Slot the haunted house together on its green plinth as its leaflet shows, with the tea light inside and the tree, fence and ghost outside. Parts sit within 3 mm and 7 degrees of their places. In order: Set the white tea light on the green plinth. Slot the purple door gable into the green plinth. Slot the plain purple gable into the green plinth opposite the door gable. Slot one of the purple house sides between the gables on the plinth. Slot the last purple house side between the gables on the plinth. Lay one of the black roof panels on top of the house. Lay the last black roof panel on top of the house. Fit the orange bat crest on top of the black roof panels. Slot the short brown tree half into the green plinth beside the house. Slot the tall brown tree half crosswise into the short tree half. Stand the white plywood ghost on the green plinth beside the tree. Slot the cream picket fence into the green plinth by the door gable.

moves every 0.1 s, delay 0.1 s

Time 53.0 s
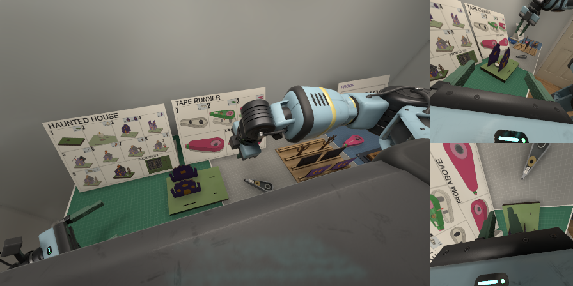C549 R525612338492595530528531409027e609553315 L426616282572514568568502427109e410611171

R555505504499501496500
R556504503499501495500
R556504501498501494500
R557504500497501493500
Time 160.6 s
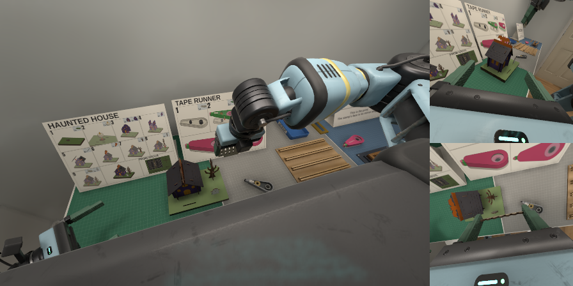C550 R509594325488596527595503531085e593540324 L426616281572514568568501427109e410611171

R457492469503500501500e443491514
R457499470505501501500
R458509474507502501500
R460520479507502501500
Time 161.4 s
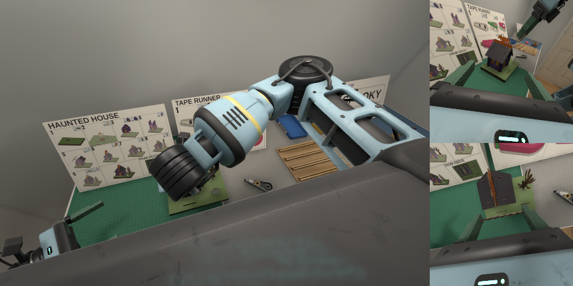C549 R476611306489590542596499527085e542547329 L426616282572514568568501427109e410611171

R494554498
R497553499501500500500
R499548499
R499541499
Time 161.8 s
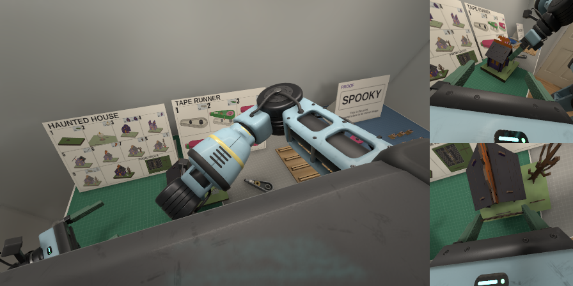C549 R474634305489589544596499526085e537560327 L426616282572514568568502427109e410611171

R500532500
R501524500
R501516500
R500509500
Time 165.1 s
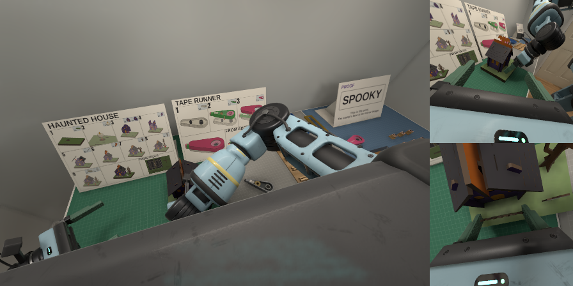C550 R473647305487588546596500527085e536569324 L426616281572514568568501427109e410611171

R500504500
R500506500
R500507500
R500506500
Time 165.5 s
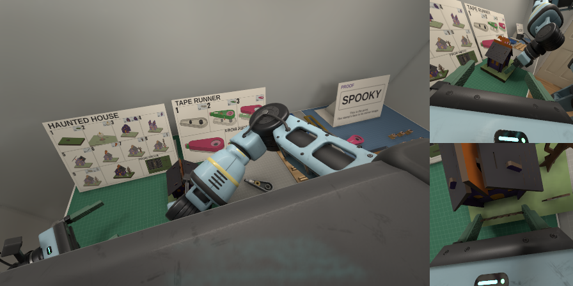C549 R473649305487588546596500528085e536570324 L426616282572514568568502427109e410611171

hold
R500501500
hold
R500501500500500500514
hold
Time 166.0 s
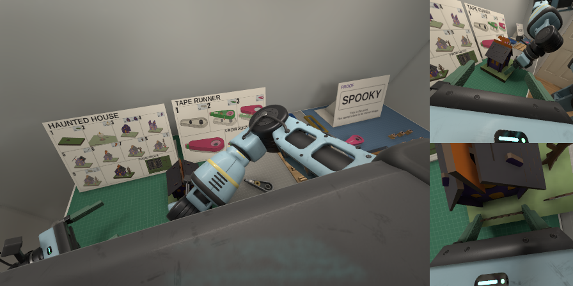C549 R473650305487588546596500528090e536570324 L426616282572514568568502427109e410611171

hold
hold
R500498500
R501490495
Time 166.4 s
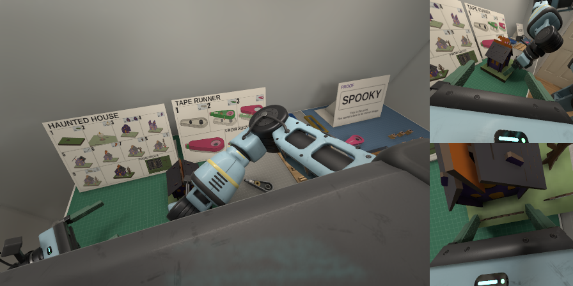C549 R473650305487588546596500528099e536570324 L426616282572514568568502427109e410611171

R503479490500500500503
R503467487
R504457487500500500503
R504452487
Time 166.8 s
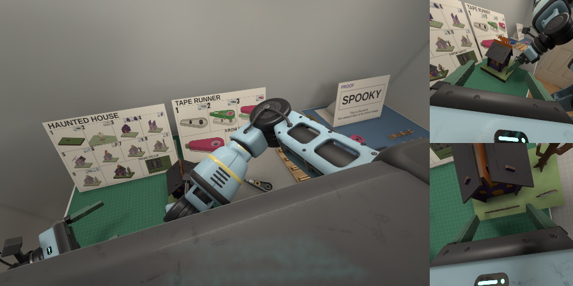C549 R475636300486588546596500528105e535563325 L426616282572514568568502427109e410611171

R504451487500501499503
R503452487
R503456488500500500500
R502465491e496474501
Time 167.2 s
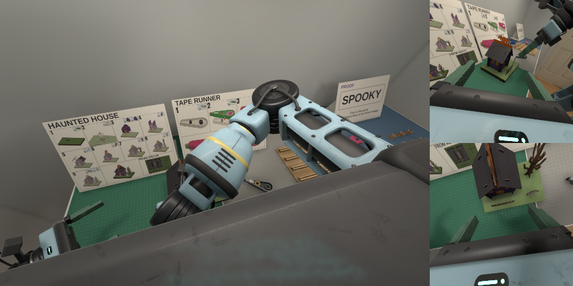C549 R476617295487588546596500527108e534555326 L426616282572514568568502427109e410611171

R502475494e494472499
R501488497e496481499
R500497499
hold
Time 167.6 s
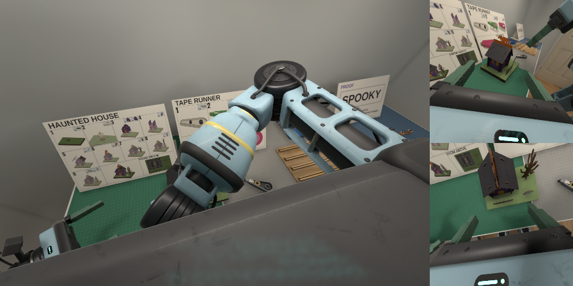C549 R477608293487588546596500527108e532545327 L426616282572514568568502427109e410611171

hold
hold
hold
hold
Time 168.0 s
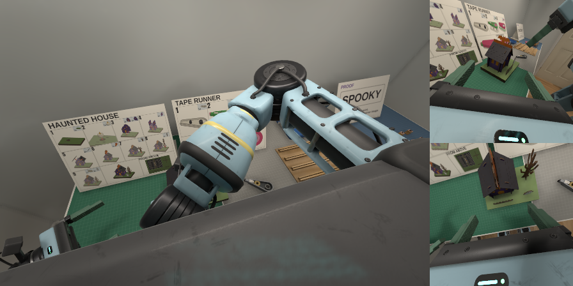C549 R477608293487588546596500527108e532545327 L426616282572514568568502427109e410611171

hold
hold
hold
hold
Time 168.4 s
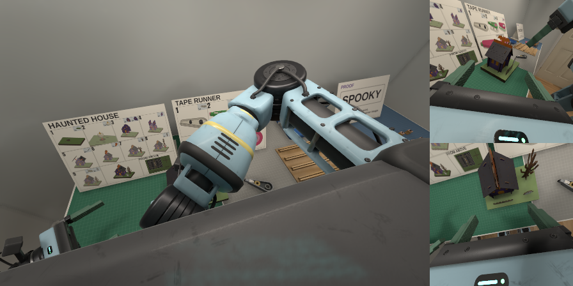C549 R477608293487588546596500527108e532545327 L426616282572514568568502427109e410611171

done
